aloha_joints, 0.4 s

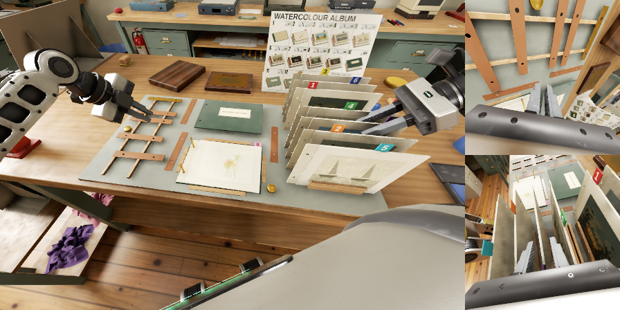R joints 68 118 -80 109 -37 67 -86, 280 -426 162, 33 63 -71, 88 -47 0, 30. L joints 66 28 -56 77 78 -75 -92, 579 80 113, 23 -50 -84, 69 -52 50, 10. Torso joints 428. Base. Head -20 52. Camera 111 -26 434, 58 -21 -79, -34 -94 0
[1.151, 0.483, -0.978, 1.339, 1.356, -1.311, -1.607, 0.09, 1.182, 2.068, -1.402, 1.911, -0.645, 1.177, -1.503, 0.28, 0.428, 0.000, 0.000, 0.000, -0.350, 0.907]

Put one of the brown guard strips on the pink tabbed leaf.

[1.277, 0.386, -1.084, 1.148, 1.280, -1.512, -1.516, 0.09, 1.182, 2.068, -1.402, 1.911, -0.644, 1.177, -1.503, 0.28, 0.428, 0.000, 0.000, 0.000, -0.349, 0.906]
